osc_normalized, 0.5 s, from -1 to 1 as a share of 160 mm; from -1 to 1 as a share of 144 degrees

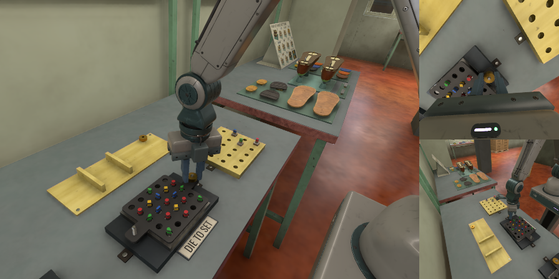R 478 29 58, 0 0 -100, -50 -86 0, 23. Base. Camera 208 360 448, 48 -69 -55, -78 -62 9

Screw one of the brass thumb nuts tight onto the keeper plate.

[0.001, -0.002, -0.002, 0.000, 0.000, -0.434, 1.00, 0.000, 0.000, 0.000]
